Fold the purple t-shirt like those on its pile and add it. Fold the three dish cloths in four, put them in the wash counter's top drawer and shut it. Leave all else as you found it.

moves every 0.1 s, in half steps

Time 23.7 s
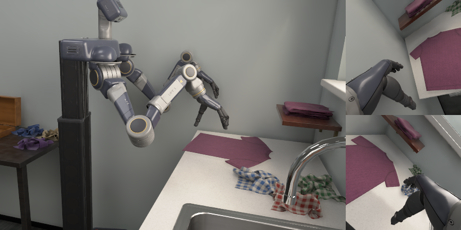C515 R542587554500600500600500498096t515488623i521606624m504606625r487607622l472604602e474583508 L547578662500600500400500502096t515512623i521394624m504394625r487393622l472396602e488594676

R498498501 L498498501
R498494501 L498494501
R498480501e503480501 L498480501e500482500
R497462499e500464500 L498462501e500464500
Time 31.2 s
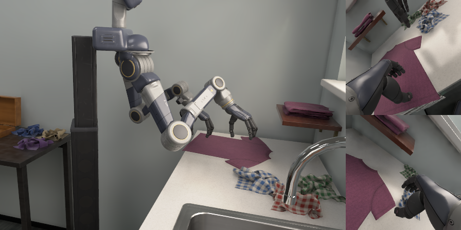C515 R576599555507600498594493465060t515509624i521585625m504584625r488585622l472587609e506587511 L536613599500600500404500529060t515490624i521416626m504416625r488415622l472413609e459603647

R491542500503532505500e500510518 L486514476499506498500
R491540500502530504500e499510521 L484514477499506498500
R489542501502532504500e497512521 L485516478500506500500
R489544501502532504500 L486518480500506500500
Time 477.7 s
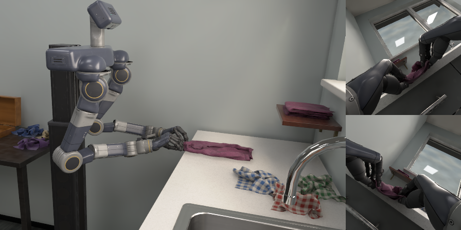C515 R514628592587547512546412507000t515539626i522551626m504550626r488547622l472549609e402622529 L519631616571547448462588528000t515462625i521450626m505449626r487453622l472451609e402619633

Rt506544475i497475488m501489493
hold
Rm502490494
R500500500500502500500
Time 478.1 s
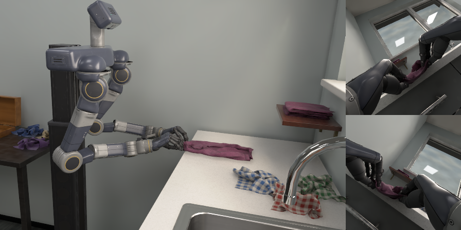C515 R514628592587547512546412507000t515542625i522551626m505551625r488547622l472549609e402622529 L519631616571547448462588528000t515462625i521450626m505449626r487453622l472451609e402619633

Rm502490494
R498500501
hold
R499500503
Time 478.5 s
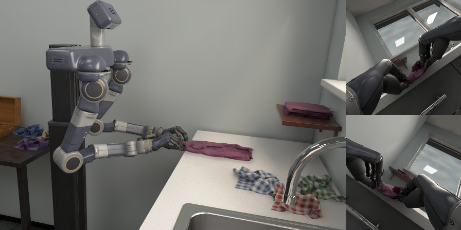C515 R514628593588547512547412506000t516542625i521551626m504551625r488547622l472549609e402622529 L519631616571547448462588528000t515462625i521450626m505449626r487453622l472451609e402619633

hold
hold
R498500501
hold
R498500501
R498500501
hold
R498500501
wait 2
R500498500 L500498500
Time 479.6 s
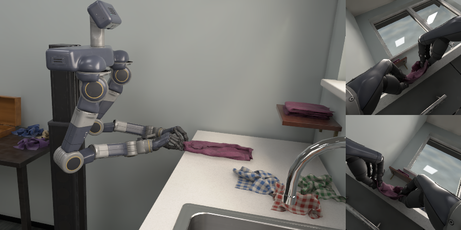C515 R514629593588547512547412506000t516542625i521551626m504551625r488547622l472549609e403622529 L519631616571547448462588528000t515462625i521450626m505449626r487453622l472451609e402619633

R500496500501500502500 L502494499
R502490499499500503500 L504490498501500502500
R504486498500498504500 L505484497502500504500
R507482496499498507500 L507478496504502505500
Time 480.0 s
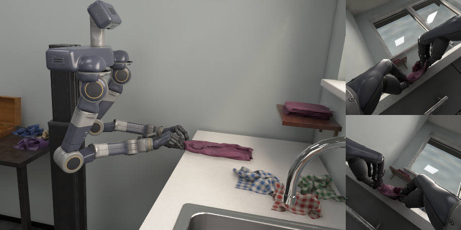C515 R515627593586549512548413507000t516542625i521551626m504551625r488547622l472549609e402622530 L520629615571549448460587528000t515462625i521450626m505449626r487453622l472451609e402619633

R511480495499500507500 L509474496505502506500
R513474494499500507500 L513468496505500506500
R514470493498500510500 L518464496506500508500
R519466493499498512500 L522462494507502510500
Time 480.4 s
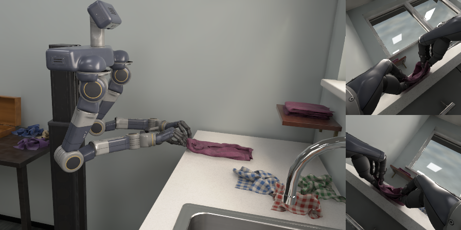C515 R518622592583555512554416508000t516542624i521552626m504551625r488547622l472549609e402622532 L523623614567555450456584532000t515462625i521450626m505449626r487453622l472451609e405620636

R522464491499498512500 L523460493507502510500
R524462490497498512500 L525458492507502510500
R526462489497498512500 L527458491509502509500
R529460490498498514500 L529458490509502509500
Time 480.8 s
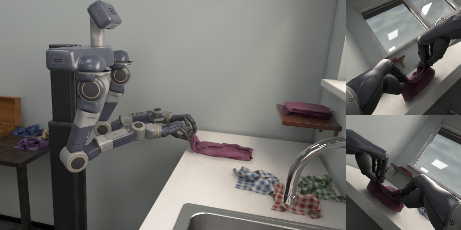C515 R523614590577562512561422510000t516542624i521552626m504551625r488547622l472549609e407624535 L529614613562562453450578538000t515462625i521450626m505449626r487453622l472451609e413623639

R529460490498498514500 L529458490508502512500
R530462490498498514500 L531460491508502512500
R533462490496498515500 L533462490508502512500
R535464490496496515500 L535464490510502511500
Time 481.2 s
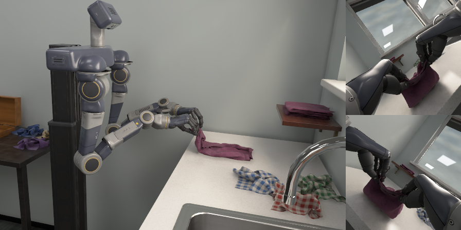C515 R530606588570571512570429512000t515542624i521552626m504551625r488547622l472549609e422626536 L536606611555571456445571544000t515462625i521450626m505449626r487453622l472451609e428626643

R535468490498496514500 L537468489510502511500
R537476489498498514500 L537474489508502512500
R539480488498498514500 L539478488508502512500
R541482489496498515500e582486491 L541482489510502511500
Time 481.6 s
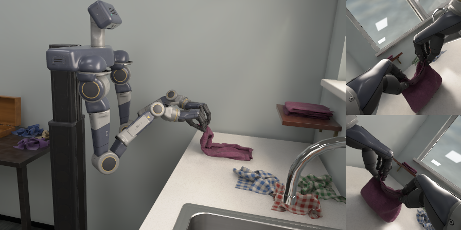C515 R539601586561578512577438515000t515542624i521552626m504551625r488547622l472549609e439625536 L545601609548578460439562549000t515462625i521450626m505449626r487453622l472451609e446625646

R545484487496498515500 L543484488510502511500
R547486486496496515500 L544486485510502511500
R547488486498496514500 L546488484510502511500
R545490487498498514500 L547490486510502511500
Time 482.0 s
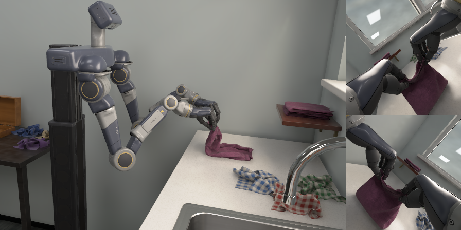C515 R549599583551585511583447519000t515542624i521552626m504551625r488547622l472549609e455620534 L555598606540585465435553555000t515461625i521450626m505449626r487453622l472451609e462621647

R545492487496498515500 L547492486510502511500
R545496487497498512500 L545496487509504509500
R547500486497498512500 L545500487509504509500
R545504487497496512500 L544506485509504509500
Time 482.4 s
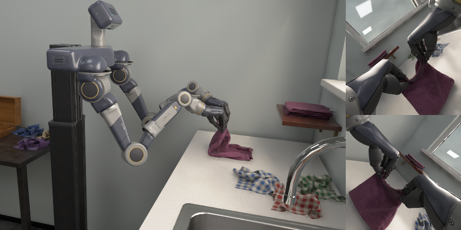C515 R559598580542590510588457521000t515542624i521552626m504551625r488547622l472549609e467614533 L565598604532590471433544560000t515461625i521450626m505449626r487453622l472451609e475613647

R545508487496496511500 L546508484509504509500
R545512487496496511500 L545510487508504507500
R545512487496496511500 L543512488510502506500
R543514488498496510500 L540516487508502507500
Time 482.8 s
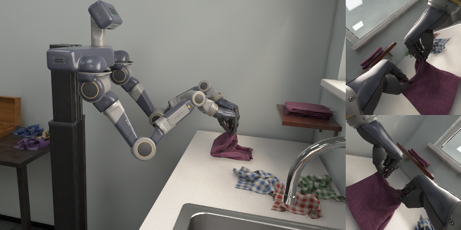C515 R569601577533594509591466525000t515543624i521552626m504551625r488547622l472549609e475608532 L575601601525594476432535564000t515461625i521450626m505449626r487453622l472451609e485606646

R539516490498498510500 L539516488508504507500
R537520489498498510500 L537520489507504505500
R535524490497496508500 L535522490507502505500
R530526492496496506500 L531524491504502505500
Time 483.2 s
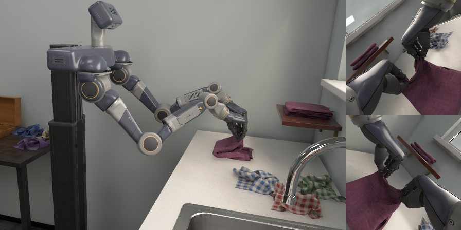C515 R578606575526596508592473528000t515543624i521552626m504551625r488547622l472549609e481603532 L584606599519596481432527568000t515461625i521450626m505449626r487453622l472451609e491599644

R526524494498498505500 L525524492504502505500
R522522494498500505500 L522522494504502503500
R517520494498498505500 L518520496504500503500
R513516496 L513516496504500503500
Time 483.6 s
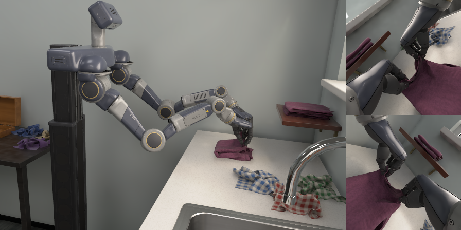C515 R583612574521598507593478530000t515543624i521552626m504551625r488547622l472549609e484600533 L589611597516597483432523569000t515461625i521450626m505449626r487453622l472451609e495594642

R509512496498500501500 L509512496
R504508498 L504508498
R502504499 L502504499502500499500
R499502498501500502500
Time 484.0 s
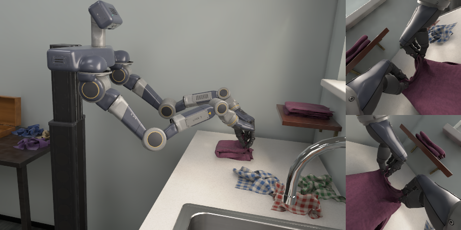C515 R585614573520598506593479530000t515543624i521552626m504551625r488547622l472549609e484599533 L591614597515598485432521570000t515461625i521450626m505449626r487453622l472451609e496593642

hold
R497498499500500500500
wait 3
L496498502
R496498500
hold
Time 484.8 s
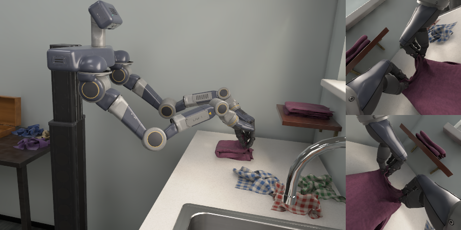C515 R585614573520598507593479530000t515543624i521552626m504551625r488547622l472549609e484599533 L591614597515598485432521570000t515461625i521450626m505449626r487453622l472451609e496593642

L496498500
hold
hold
R502504499499500503500 L502504499502502504500
R505510496498500505500 L505510497504502505500
